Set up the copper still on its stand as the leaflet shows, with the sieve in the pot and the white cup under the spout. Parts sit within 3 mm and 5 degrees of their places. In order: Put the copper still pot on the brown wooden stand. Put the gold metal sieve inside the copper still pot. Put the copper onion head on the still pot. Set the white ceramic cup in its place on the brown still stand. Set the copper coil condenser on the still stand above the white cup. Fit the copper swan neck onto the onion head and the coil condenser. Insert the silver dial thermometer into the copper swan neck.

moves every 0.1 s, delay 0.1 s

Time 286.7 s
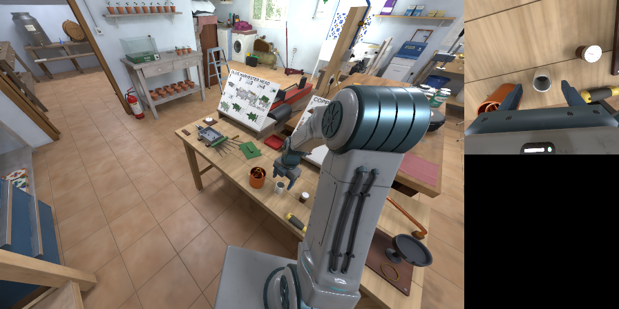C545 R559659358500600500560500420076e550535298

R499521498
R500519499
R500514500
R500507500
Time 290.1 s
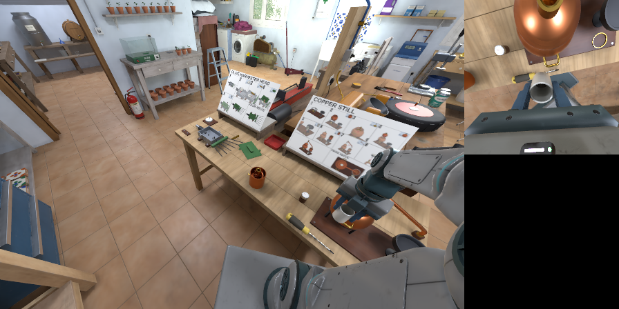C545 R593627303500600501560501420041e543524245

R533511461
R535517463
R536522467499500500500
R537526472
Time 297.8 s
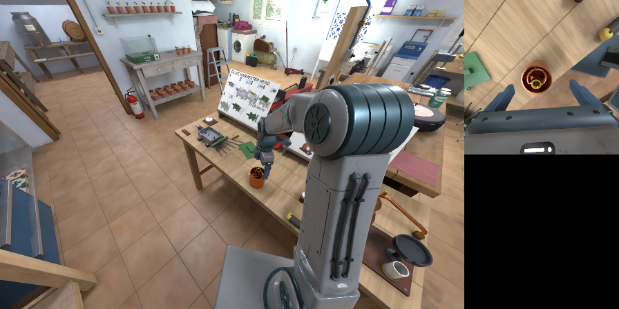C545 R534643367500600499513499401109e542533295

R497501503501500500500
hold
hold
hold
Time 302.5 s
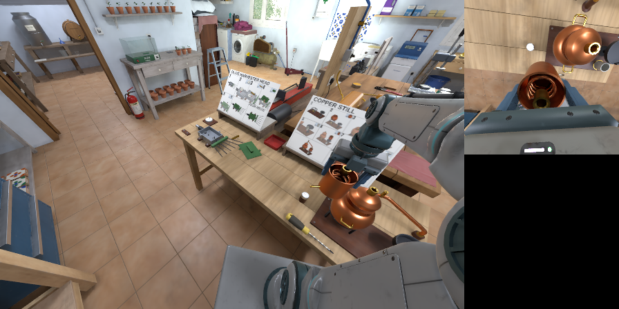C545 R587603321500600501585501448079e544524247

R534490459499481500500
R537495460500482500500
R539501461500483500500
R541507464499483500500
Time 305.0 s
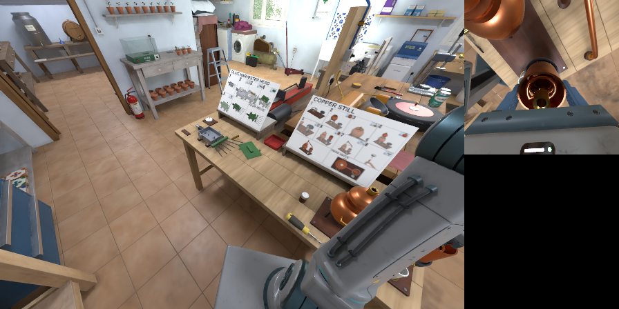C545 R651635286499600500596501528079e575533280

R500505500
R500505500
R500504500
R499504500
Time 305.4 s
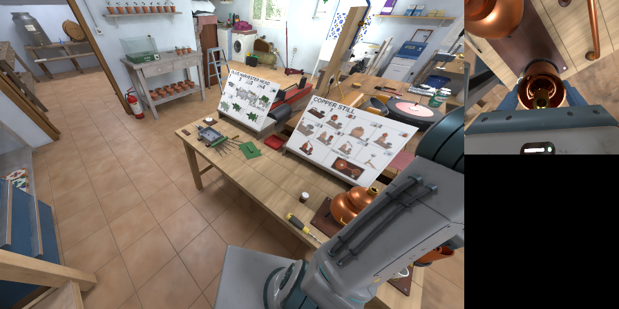C545 R651637286499600500596500528079e576533281

R499505500501499500500
R500505500
R500499500500500500500
hold
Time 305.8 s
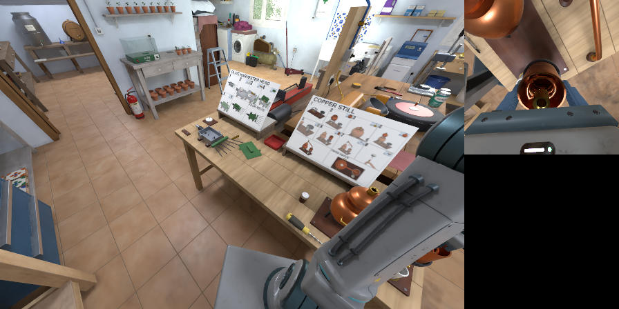C545 R651639286500600501596500529079e577534281

hold
hold
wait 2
R500499500500500500519
R500500500
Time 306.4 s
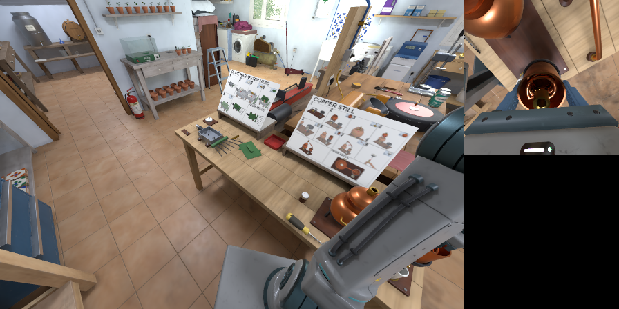C545 R651639286499600501596500529079e577534281

hold
hold
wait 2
R500488500
R500475500
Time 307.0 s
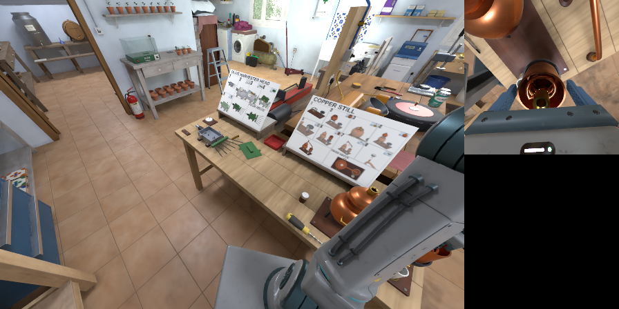C545 R651639286499600501596500529098e577534281

R500465499500501500500
R499460499500502500500
R494458496501508501500
R488458494502515501500
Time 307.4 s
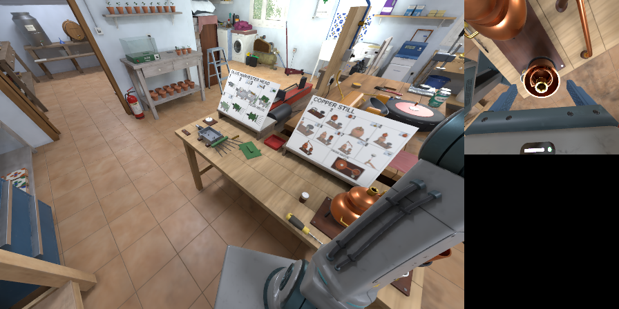C545 R651625286500600501596500528098e571530276

R483461498502517500500
R478465503502518500500
R475471509503518500500
R474477512503518500500
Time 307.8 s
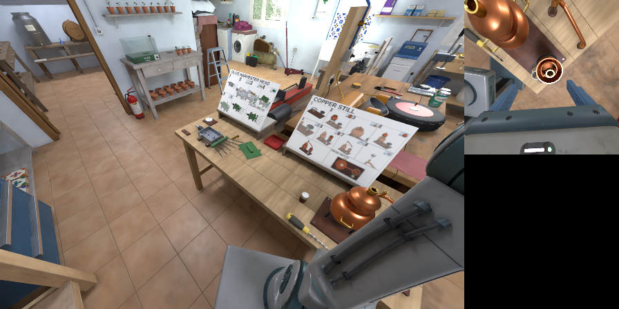C545 R644608285500600504600500503098e561526266

R475483516502517500500
R476487519502517500460
R477491521502518500460
R479494522502518500473
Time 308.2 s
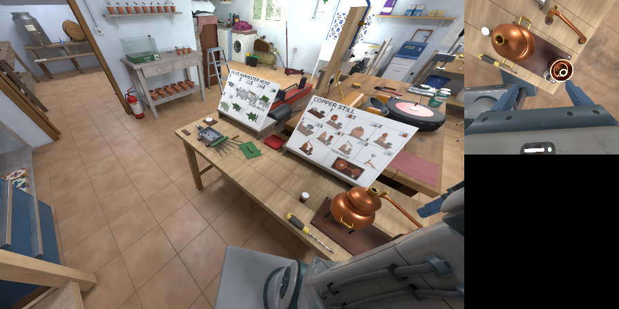C545 R633600292502600508597500477077e552524254

R482497523502518500500
R484500523502518500500
R487502524501518500500
R491504524501517499500
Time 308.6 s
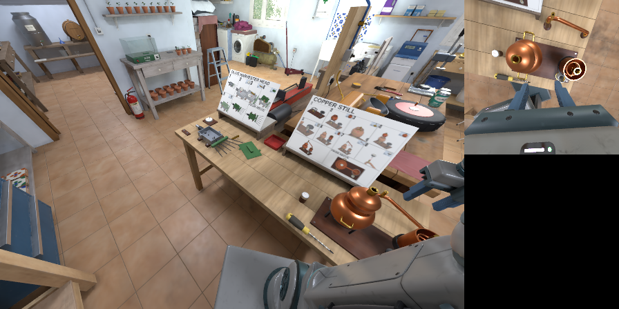C545 R624598301505599509587500451050e548524250

R495507525501517499500
R498508524501518500500
R501509523501518500500
R504510522501518499500
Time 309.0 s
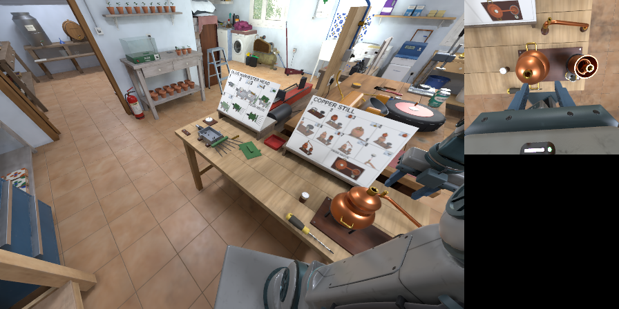C545 R622601312508599508571500430050e549524254

R507511520500518499500
R509512519500518500500
R511514518500517500500
R512514516500517500500
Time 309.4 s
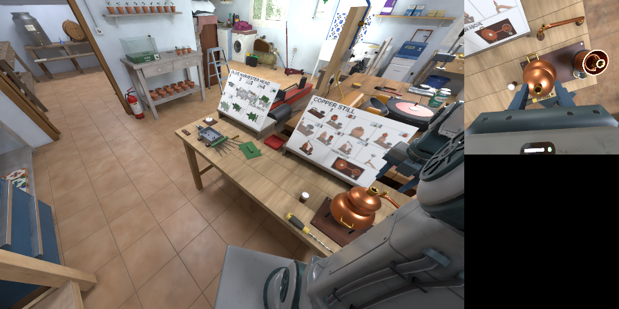C545 R624606321511599506549500413050e553525263

R514514514500518500500
R515515512500518500500
R517516511500517501500
R518516509500517501500
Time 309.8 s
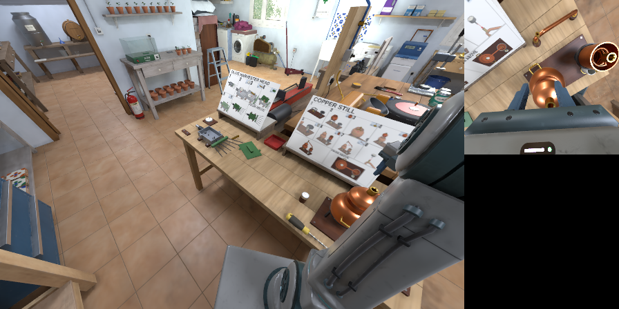C545 R630612327511599502524499403050e558527274

R519516507500518501500
R520516505501518501500
R522517503501518501500
R523518501500517501500
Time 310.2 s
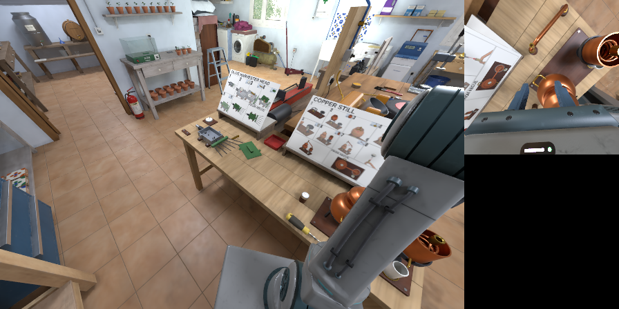C545 R639619331509600499497500400050e564531285

R524518499500517502500
R525518497501518502500
R527519495501518502500
R527520493501517502500
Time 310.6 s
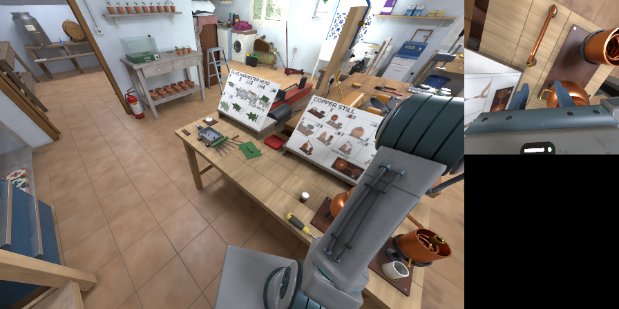C545 R649627331506600498470500405050e573537294

R529521491501517502500
R531522489501518501500
R532523487502517501500
R530522487502516501500
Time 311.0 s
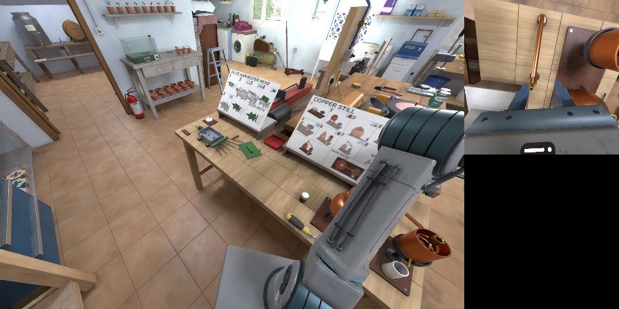C545 R662636327502600498446499416050e584546301

R524519489502513501500
R517515492501509501500
R509508495500505500500
hold
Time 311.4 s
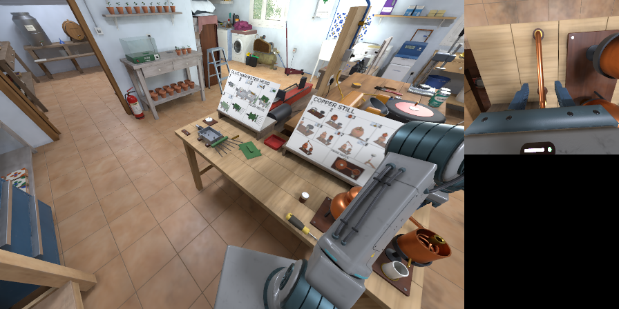C545 R673645322500600500430499429050e594553302

hold
hold
R500508501501499500500
R499516501
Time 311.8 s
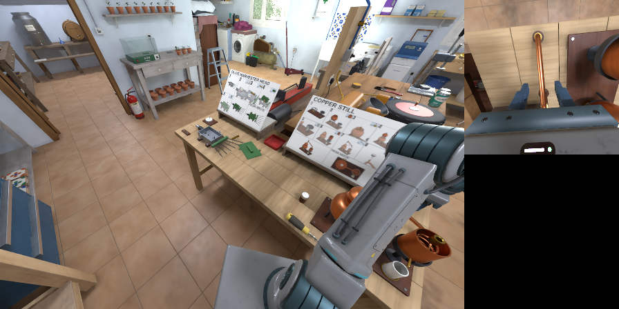C545 R674646322500600499429500430050e594554303

R499522500
R499523500
R500520500
R500516500
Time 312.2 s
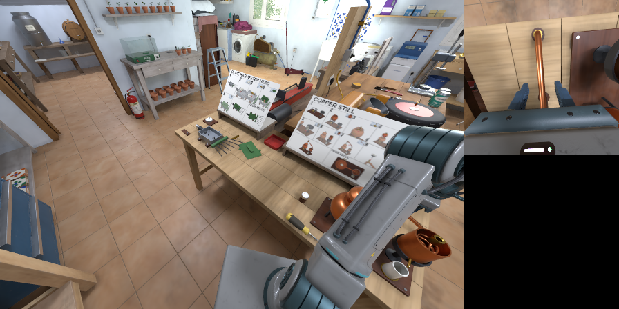C545 R673654322500600500430500429050e596557304

R500509500
hold
hold
R500499500500500500460
R500499500500500500460
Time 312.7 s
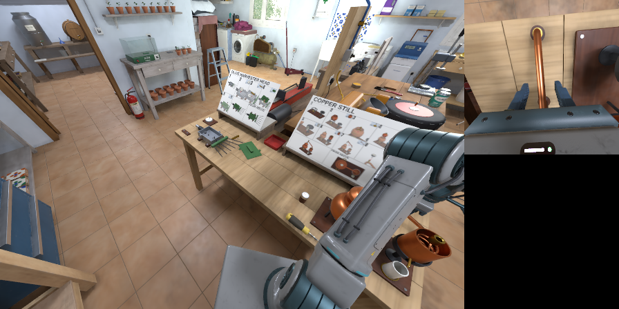C545 R673659322500600500429500429050e598558305

R500500500500500500460
R500500500500500500479
hold
hold
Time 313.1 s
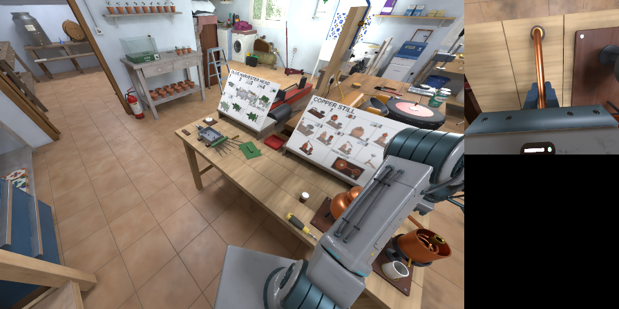C545 R673658322500600500429500429013e598558305

hold
hold
R500493500
R500486500
R499481499
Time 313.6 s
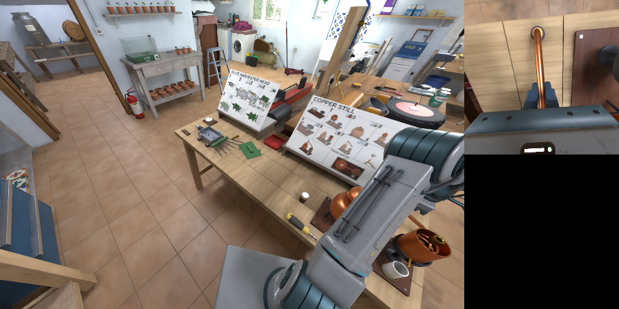C545 R673657322500600500429500429013e597558304

R498478498
R495472495e489487495
R491464491e484482492
R487458489
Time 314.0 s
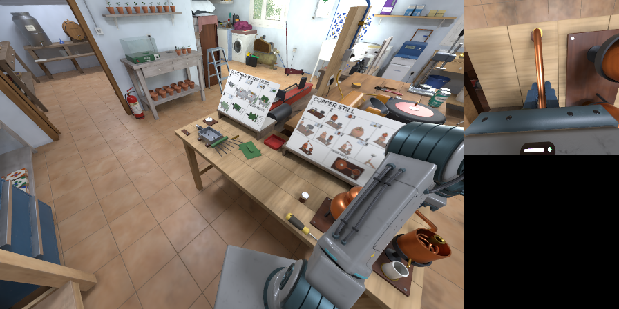C545 R672646320500600500429500429013e594554302

R484453489
R480452491
R478452492
R476453495
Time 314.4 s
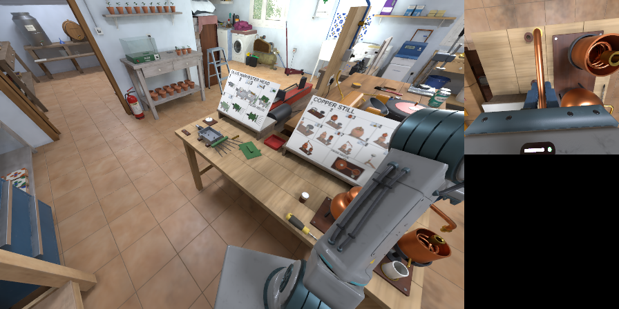C545 R664626316500600501430501429013e584543296

R473455496
R470461498
R469469498
R473483499
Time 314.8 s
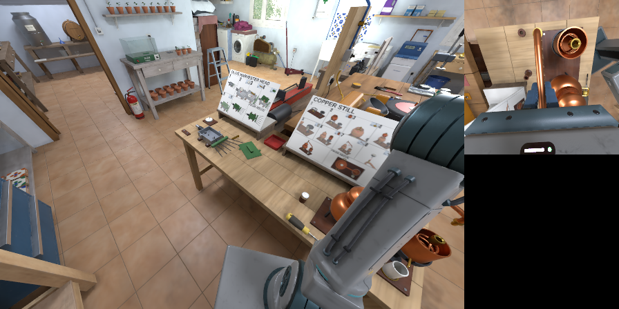C545 R652607315500600501430501429013e572534287

R479495499
R489500500
hold
hold
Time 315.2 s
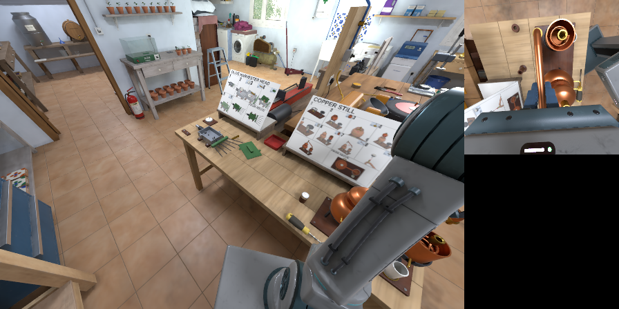C545 R645605314500600500430500429013e565530281

R492500494
R483499486
R478498480
R477500479
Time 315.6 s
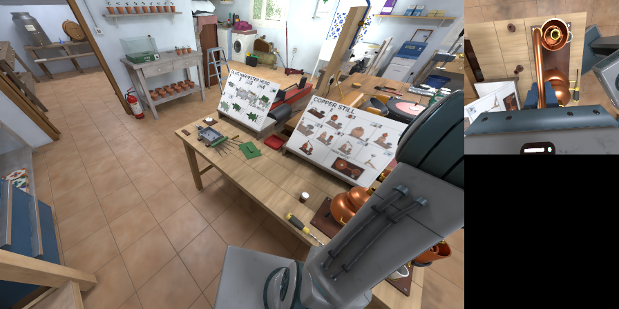C545 R640605310500600500430500429013e562528277

R483504484
R490506491
R496505497
hold
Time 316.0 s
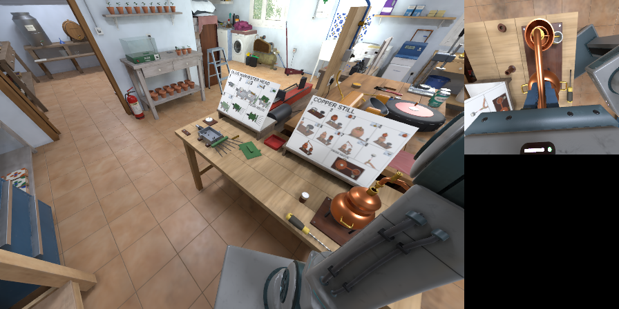C545 R634607304500600500430500429013e557526268

hold
hold
R500501500
R500503500
R500505500
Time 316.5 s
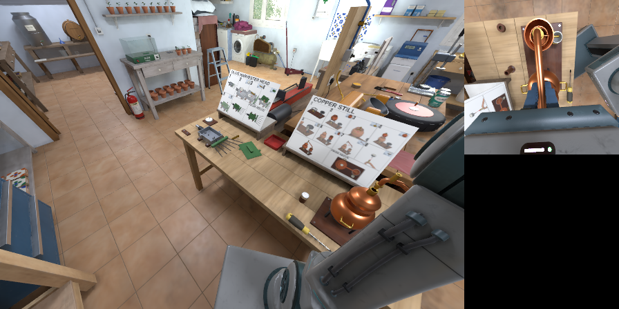C545 R634607304500600500430500429013e557525267

R500505499
R500505499
R500505500
R500505500
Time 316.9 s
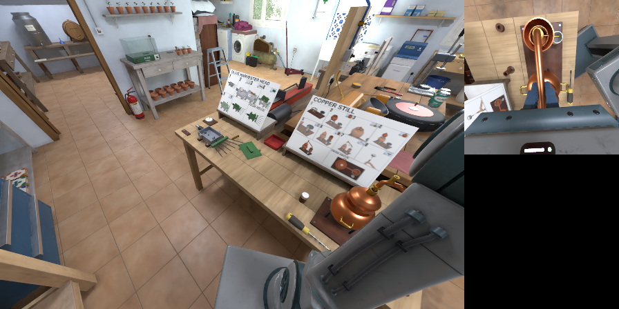C545 R634610304500600500430500429013e557526268

R500505500
R500505500
R500505500
R500505500
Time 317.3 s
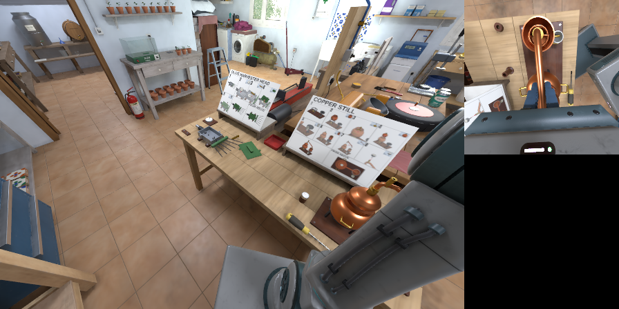C545 R634612304500600500429500429013e558526269

R500505500
R500500500
hold
hold
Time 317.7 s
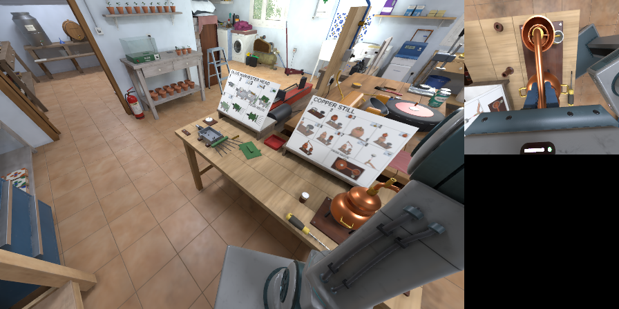C545 R633613304500600500429500429013e558526269

hold
hold
hold
R500500500500500500523
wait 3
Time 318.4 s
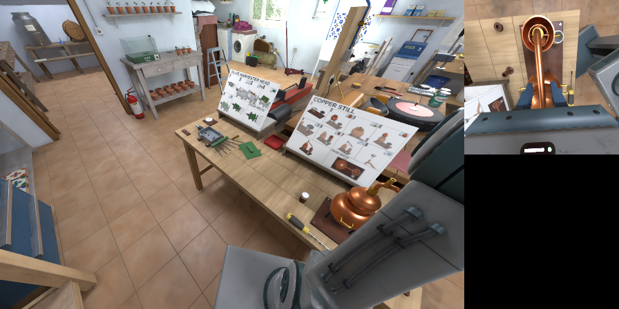C545 R634613304500600500430500429036e558526269

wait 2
R500488500
R499475502
R492466509500497500500
R485463517500494500500
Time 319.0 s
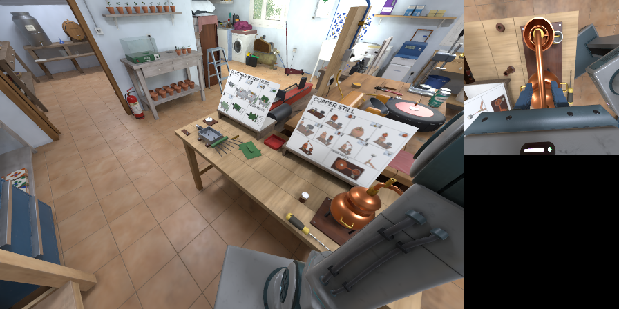C545 R633607304500600500430500429036e557525267

R475468526500491500500
R467478531499490500528
R462490534499489499500
R461500535500487499500
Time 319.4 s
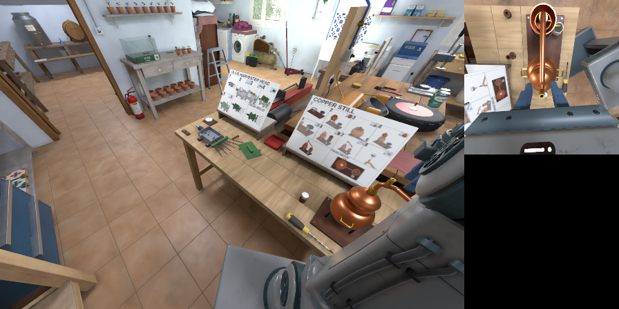C545 R623594315500600500439500421044e553524262

R462512534500486500500
R466523533500485500500
R471533530500484500500
R475540525500483500500
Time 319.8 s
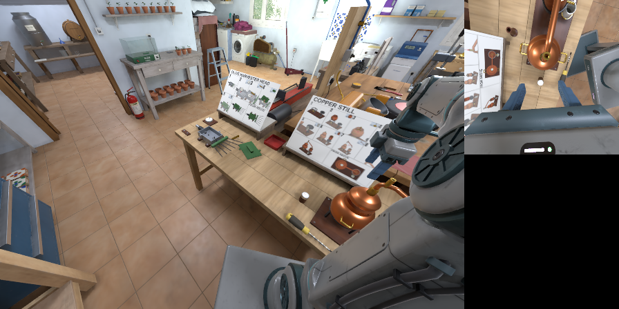C545 R607598329502600500457500410064e551524262

R479545520500483500500
R481547517500484501500
R482548515501485501500
R483549514501485501500
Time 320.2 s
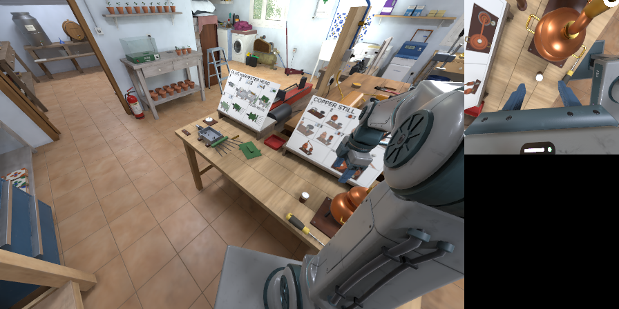C545 R597618339502600499480500402064e551525271

R484549511500486501500
R485550510500488500500
R486550507501490500500
R487547504501491501500
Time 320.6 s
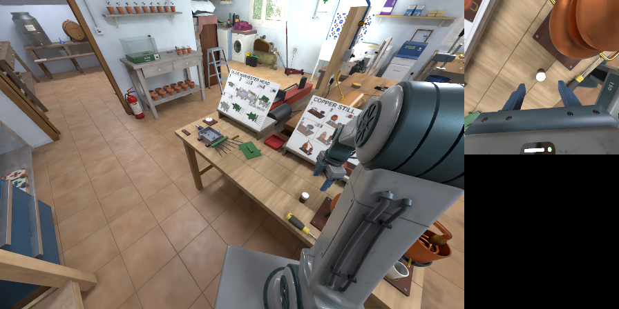C545 R590640344501600500501500400064e552529284

R492538500500493501500
R496528497500496500500
R498514498501498500500
hold
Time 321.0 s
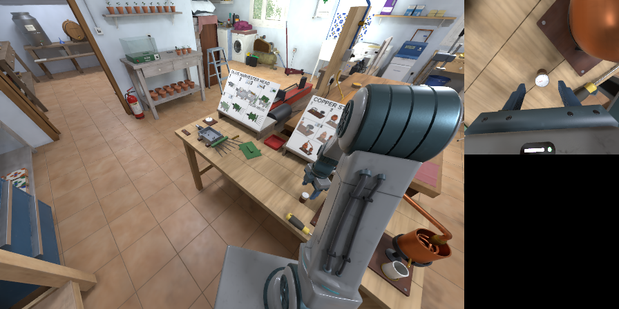C545 R586657344500600500512500401064e554533294

R500500500
R500500500
R500501500
R500509500
R500518500499500500500
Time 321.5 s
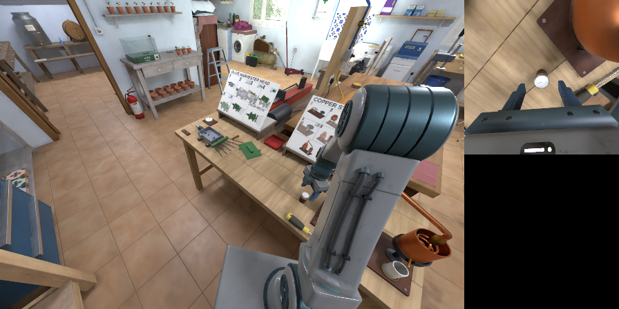C545 R586658344500600501512501401064e554533295

R500520500
R500517500
R500510499
hold
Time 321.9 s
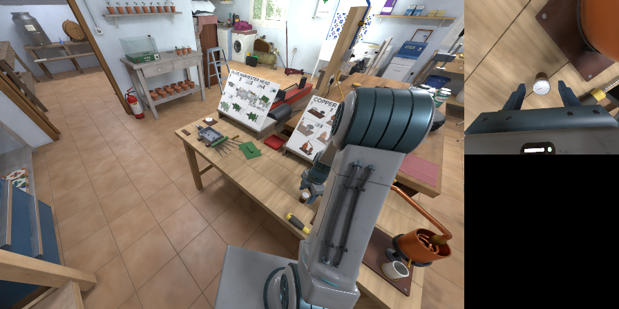C545 R586666344500600500512500401064e556537301

hold
hold
R500500500500500500460
R500500500500500500460
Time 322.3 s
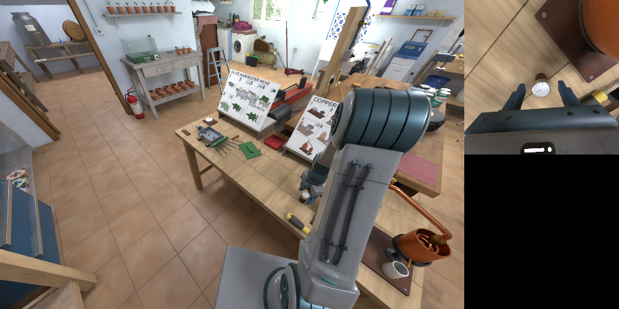C545 R586667344500600500512500401064e556537301

R500500500500500500460
R500500500500500500490
R500500500500500500490
R500500500500500500490
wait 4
R500493500
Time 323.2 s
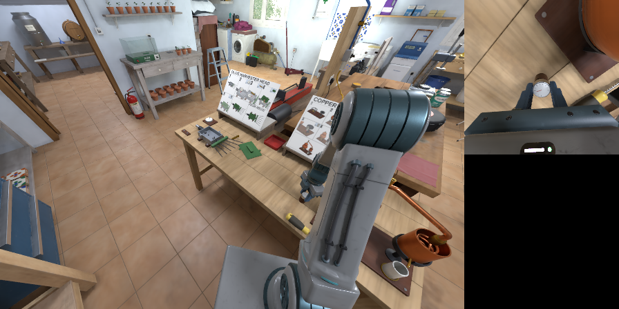C545 R586667344500600500512500401032e556537301

R500486500
R500482500
R500480500
R503474499
